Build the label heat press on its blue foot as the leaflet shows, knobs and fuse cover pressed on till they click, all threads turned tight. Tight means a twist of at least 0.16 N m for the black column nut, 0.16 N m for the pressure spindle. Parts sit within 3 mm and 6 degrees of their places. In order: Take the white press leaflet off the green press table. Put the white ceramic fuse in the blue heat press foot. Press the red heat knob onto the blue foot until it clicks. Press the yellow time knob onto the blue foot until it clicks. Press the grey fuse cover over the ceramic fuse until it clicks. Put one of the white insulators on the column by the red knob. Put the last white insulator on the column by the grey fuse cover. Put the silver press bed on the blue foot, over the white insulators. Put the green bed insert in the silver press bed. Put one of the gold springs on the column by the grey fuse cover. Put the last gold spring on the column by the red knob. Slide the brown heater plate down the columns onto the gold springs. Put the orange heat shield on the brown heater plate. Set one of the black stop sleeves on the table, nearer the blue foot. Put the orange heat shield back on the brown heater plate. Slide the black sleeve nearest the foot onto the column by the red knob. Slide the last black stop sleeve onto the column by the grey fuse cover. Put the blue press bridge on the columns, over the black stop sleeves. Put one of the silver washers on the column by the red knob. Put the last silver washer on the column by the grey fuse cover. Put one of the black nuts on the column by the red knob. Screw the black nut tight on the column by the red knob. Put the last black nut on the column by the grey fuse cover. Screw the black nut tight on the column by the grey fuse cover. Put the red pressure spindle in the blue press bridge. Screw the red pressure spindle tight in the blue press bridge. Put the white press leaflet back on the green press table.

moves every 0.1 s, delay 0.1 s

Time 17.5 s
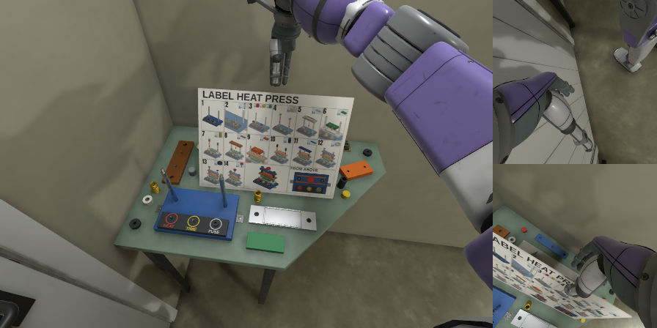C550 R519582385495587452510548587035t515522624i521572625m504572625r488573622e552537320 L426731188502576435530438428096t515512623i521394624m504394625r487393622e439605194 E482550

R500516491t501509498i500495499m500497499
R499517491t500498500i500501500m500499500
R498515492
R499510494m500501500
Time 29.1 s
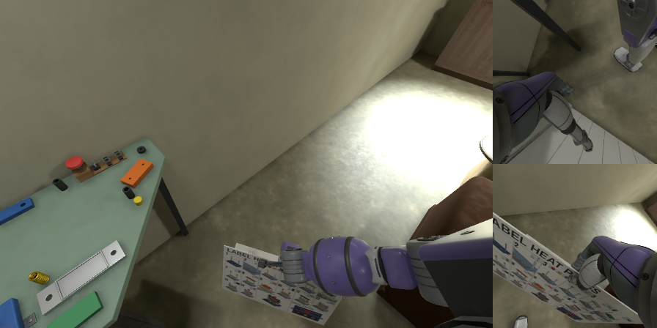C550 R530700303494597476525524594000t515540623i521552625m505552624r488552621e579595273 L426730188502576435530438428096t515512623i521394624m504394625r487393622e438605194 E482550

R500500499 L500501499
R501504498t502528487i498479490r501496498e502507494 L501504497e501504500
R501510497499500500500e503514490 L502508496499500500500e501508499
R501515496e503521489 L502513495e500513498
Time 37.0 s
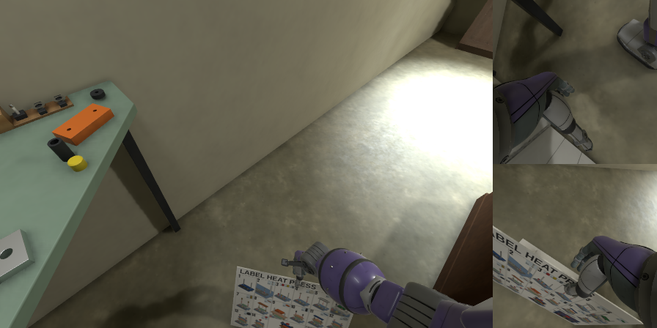C550 R544712299491589455516546588036t515521624i521572626m504572625r487573622e567602255 L434727163502576435530438428096t515512623i521394624m504394625r487393622e448601179 E482550

R501487505e513496500
Re507498502
hold
hold
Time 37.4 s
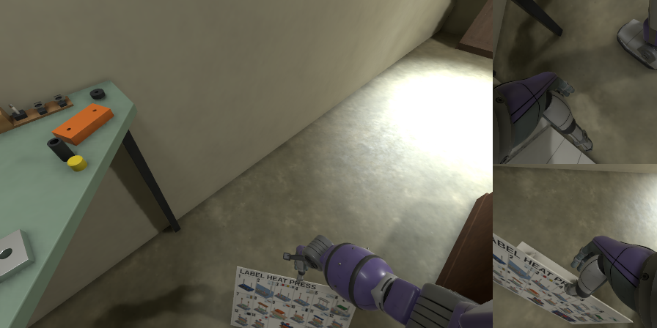C550 R544707300491589455516546588036t515521624i521572626m504572625r487573622e573600254 L434726163502576435530438428096t515512623i521394624m504394625r487393622e448601178 E482550

hold
R500497500e498498498 L500498501e500498502
R499492501e496494496 L499493502e500493501
R499486501501500500500e494488495 L499487502e501486500
R500481501e495483495 L500481501e501481495
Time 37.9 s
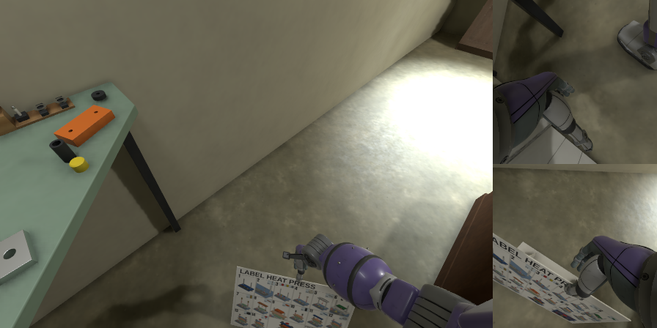C550 R544707301491589455516546588036t515521624i521572626m504572625r487573622e572601254 L434727164502576436530438428096t515512623i521394624m504394625r487393622e448602179 E482550

R500477501e497481494 L500477501e501476488
R500473501e499481493 L499473500500500501500e502473482
R500476500e498481495 L500476500e502476489
R500477500e497480496 L500478500e501478493
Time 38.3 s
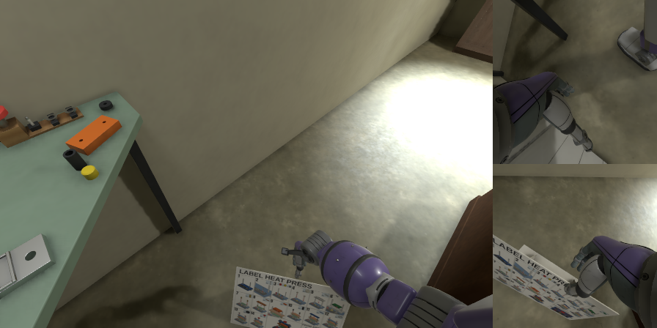C550 R543705304491589456516545588036t515521624i521572626m504572625r487573622e570603254 L433725167502576436531438428096t515512623i521394624m504394625r487393622e448601176 E482550

R500479500e497481497 L500479501e500479494
R499480501e497481498 L500480500e500480496
R500481500e497482498 L500480500e501481496
R500480500e497481498 L500480500e501481497
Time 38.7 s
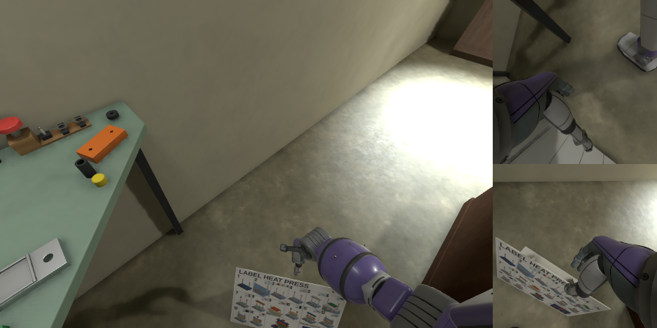C550 R542705306491589456516545588036t515521624i521572626m504572625r487573622e569603254 L432725169502577436531438428096t515512623i521394624m504394625r487393622e448601176 E482550

R500480500e498481498 L500480500e501480497
R500479500e498481498 L500479500e501480495
R500479500e498481497 L500479500e501479495
R500479500e498481497 L500479500e501479496
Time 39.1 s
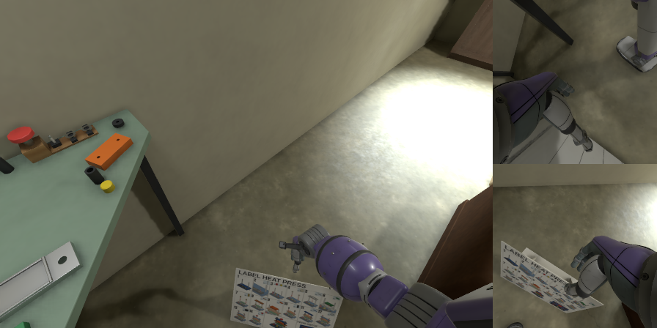C550 R542704308491589456516545588036t515521624i521572626m504572625r487573622e567603255 L431725171502576436531438428096t515512623i521394624m504394625r487393622e448600175 E482550

R500480500e497481498 L500480501e501480497
R500479500e498480498 L500479500e501479496
R500480500e497480498 L500480500e500480497
R500481500e496480499 L500481499e500481499
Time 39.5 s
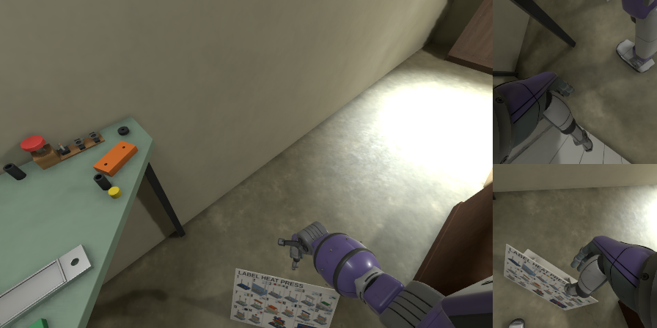C550 R541704310491589456516545588036t515521624i521572626m504572625r487573622e566604256 L431725173502577436531438428096t515512623i521394624m504394625r487393622e447601176 E482550

R500481499e496480498 L500480499e501480498
R500481499e494479499 L501480498e501480501
R501487498e490478502 L501485498e500484510
R501493498e491485502 L501491497e500490509
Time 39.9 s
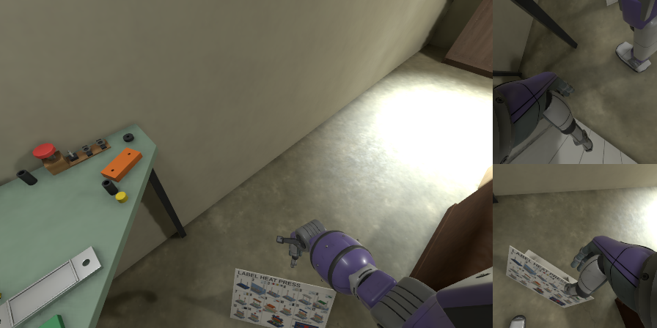C550 R540707312491589456516545588036t515521624i521572626m504572625r487573622e562604258 L430727175502577436531438428096t515512623i521394624m504394625r487393622e447602179 E482550

R501498497499500500500e495496499 L501497498e501497503
Re499501498 Le501500498
R500499500 L500500500
hold
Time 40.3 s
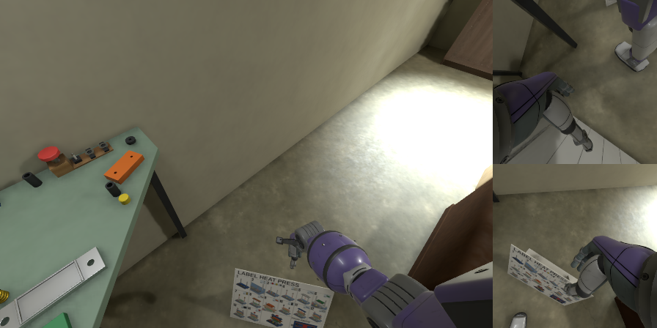C550 R541708312491589455516546587036t515521624i521572626m504572625r487573622e560604259 L430727175502576436531438428096t515512623i521394624m504394625r487393622e447602181 E482550

hold
R504479501503495499500t500503500i500495500m500496500r500496500
R507458501506490499500t500504500i500494500m500495500r500495500
R510448499507490499500t500504500m500495500r500495500
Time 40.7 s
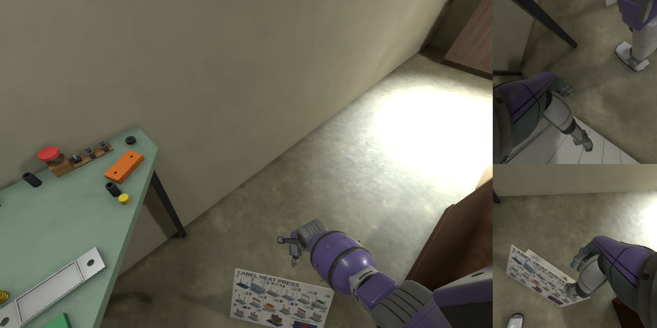C550 R542699312495591459510542590030t515523624i521568626m504569625r487570622e568604252 L430727175502576436531438428096t515512623i521394624m504394625r487393622e447602181 E482550

R510447499506491500500t500504500i500498500
R511447499504492500500i500498500
R512446499504492500500t500511498i500493498m501497499
R513446499504492500500t500499500i500500499m501500500
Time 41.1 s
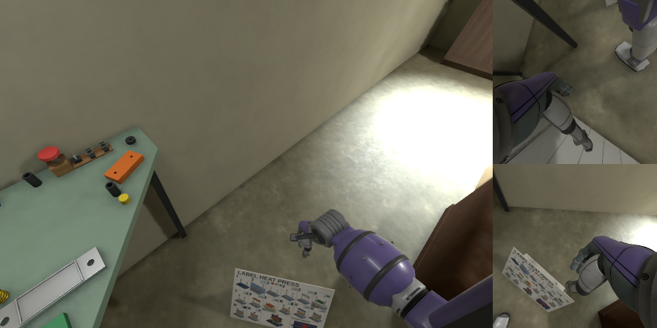C550 R546680312500594465501535594024t516527624i521565626m504566625r487567622e579601245 L430727175502576436531438428096t515512623i521394624m504394625r487393622e447602181 E482550

R513446500503493500500t499498500i500503500m500501500e536479496
R513447500503494501500
R513447500503494501500t500499501i500502501
R513447499503493501500
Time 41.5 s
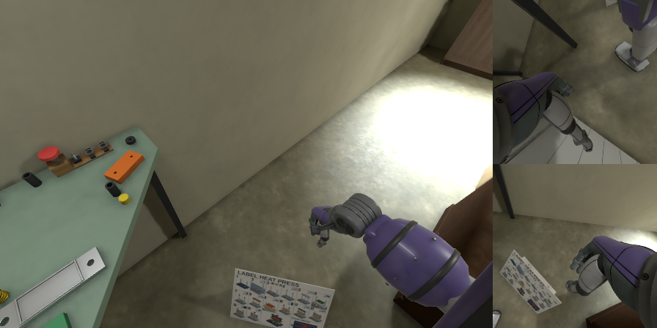C550 R553655312503596472490528595025t515527624i521567625m504567625r487567622e597590241 L430727175502576436531438428096t515512623i521394624m504394625r487393622e447602181 E482550

R514446500503493501500
R515446500503493500500
R515447500503494500500
R515447500504494501500
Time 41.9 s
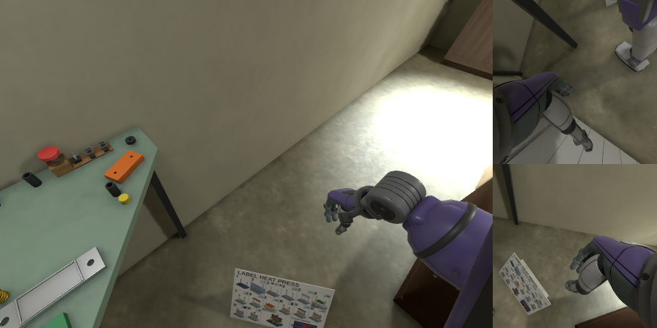C550 R559632312505597478481523595025t515527625i521567626m504567625r487567622e609578241 L430727175502576436531438428096t515512623i521394624m504394625r487393622e447602181 E482550

R515447500504493501500
R516447499503493501500
R516449499503493501500
R516449500504492502500
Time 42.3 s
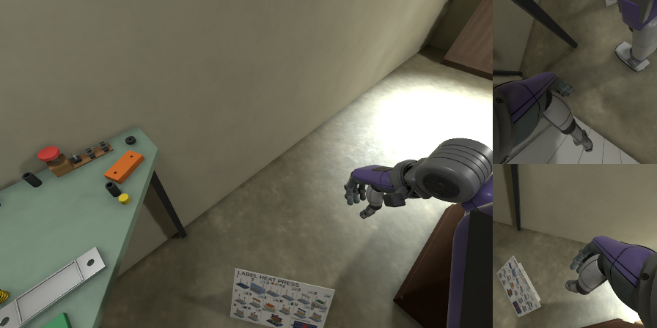C550 R565613312505599484472517594024t515527625i521567626m504567625r487567622e615569239 L430727175502577436531438428096t515512623i521394624m504394625r487393622e447602181 E482550

R517449500504492502500
R519449500505490502500
R520453500506489502500
R518466500507488503500
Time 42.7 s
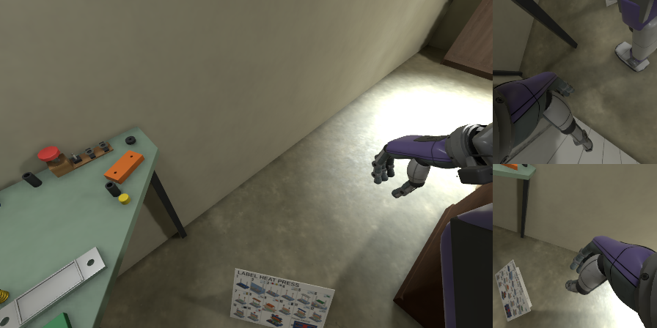C550 R573589312504600493457508590024t515527625i521567626m504567625r487567622e617565234 L430727175502577436531438428096t515512623i521394624m504394625r487393622e447602181 E482550

R514484499507488504500
R509494500505491503500
hold
hold
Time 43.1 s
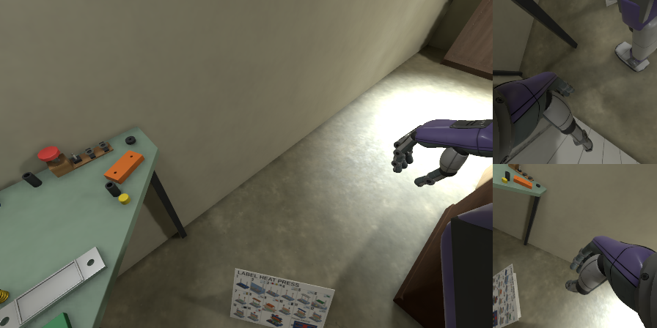C550 R577584312500600501446499584024t515527625i521567626m504567625r487567622e616567231 L430727175502577436531438428096t515512623i521394624m504394625r487393622e447602181 E482550

hold
hold
B500502505
B500504514
L500500500500500499500 B501507525
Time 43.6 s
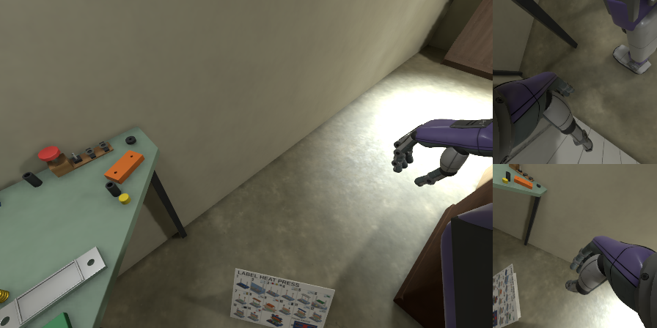C550 R577584312500600501446500584024t515527625i521567626m504567625r487567622e615567231 L430727175502576436531438428096t515512623i521394624m504394625r487393622e447602181 E482550

B501509535
B501512545
B501514554
B502517563
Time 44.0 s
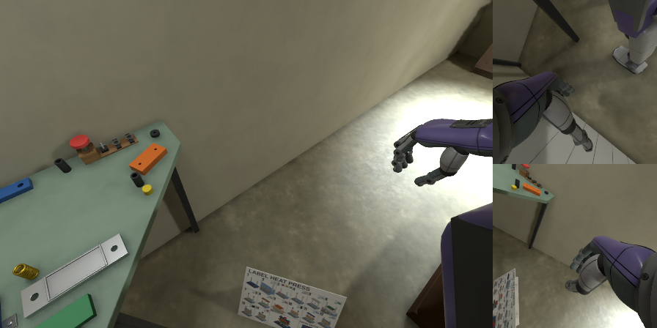C550 R577584312500600500446500584024t515527625i521567626m504567625r487567622e616567231 L430727175502576436530438428096t515512623i521394624m504394625r487393622e446602180 E482550

B502519569
B501520573
B501521578
B501521581
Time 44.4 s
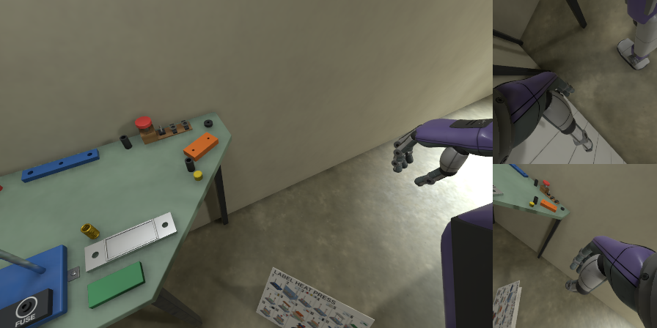C550 R577584312501600500446500584024t515527625i521567626m504567625r487567622e616567231 L430727175502576436530438428096t515512623i521394624m504394625r487393622e446602180 E482550

B501522582
B501522582
B501521577
B501520574
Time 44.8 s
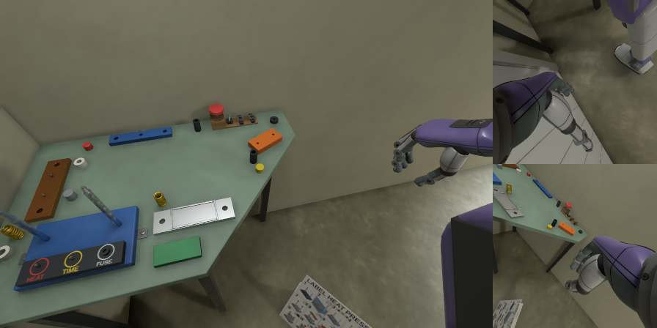C550 R577584312501600500446500584024t515527625i521567626m504567625r487567622e616567231 L430727175503576436530438428096t515512623i521394624m504394625r487393622e446602180 E482550

B501519570
B501517565
B501515558
B501513550
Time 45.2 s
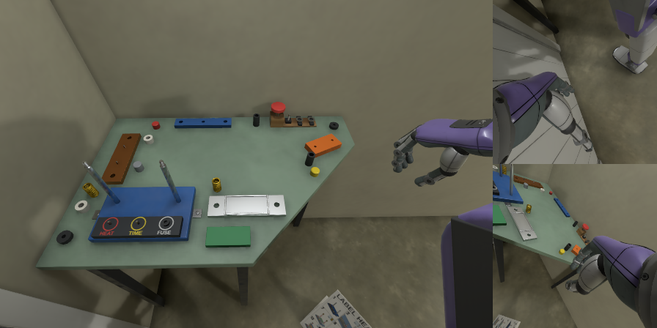C550 R577584312501600500446500584024t515527625i521567626m504567625r487567622e616567231 L430727175502576436530438428096t515512623i521394624m504394625r487393622e446602180 E482550

L500500500 B501511540
R501500500 B501508530
B501505518
B501502508
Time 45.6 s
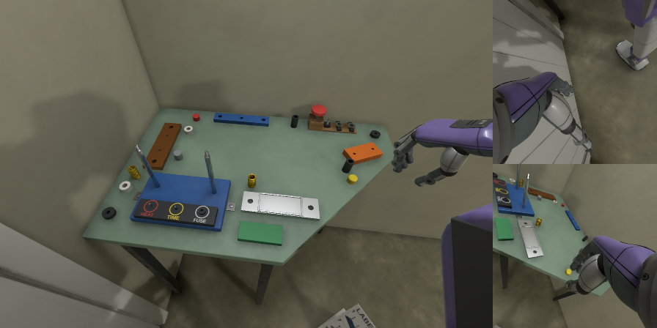C550 R577584312501600500446500584024t515527625i521567626m504567625r487567622e616567231 L431727175502577436530438428096t515512623i521394624m504394625r487393622e446602180 E482550

hold
hold
hold
hold
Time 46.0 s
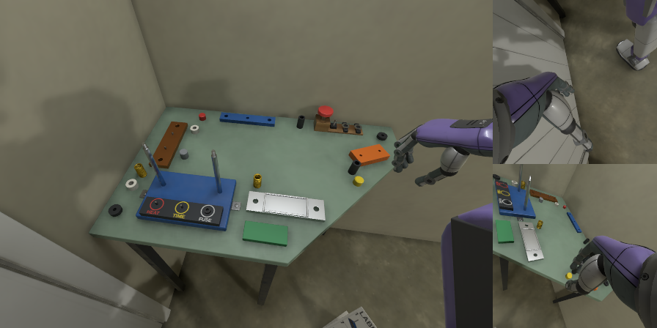C550 R577584313500600501446500584024t515527625i521567626m504567625r487567622e616567231 L430727175502576436530438428096t515512623i521394624m504394625r487393622e446602181 E482550

E500499
E501493
E504485
E504482
hold
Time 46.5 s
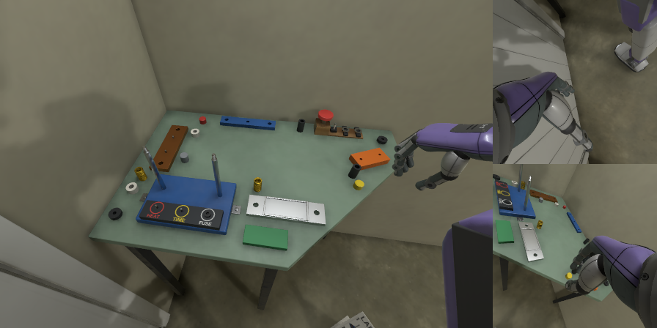C549 R577585312500600501446500584024t515527625i521567626m504567625r487567622e616568230 L430728175502576436530438427096t515512623i521394624m504394625r487393622e446603181 E482549

hold
hold
hold
hold
hold
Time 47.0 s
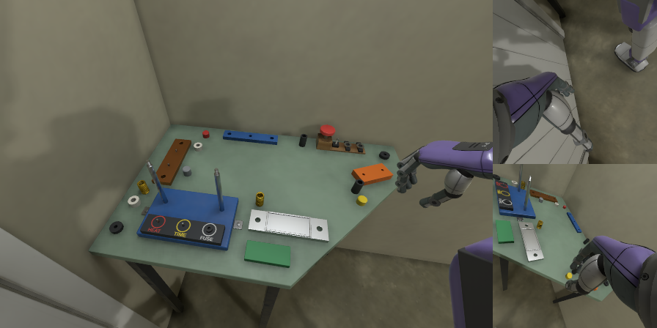C546 R578586311500600501447500585025t515527625i521567626m504567625r487567622e616569228 L430729175501576436529438427096t515512623i521394624m504394625r487393622e445604181 E483546

hold
Rt500499500i500501500m500499500
Rt500492501i499510502m500492495r500496498
Rt499478502i497524502m501479479r501482487
Rt500468500i495532499m502478462r502473467
Rt500470497i495528496m501487459r502479457
Rt501481496i498516496m501499475r502491463
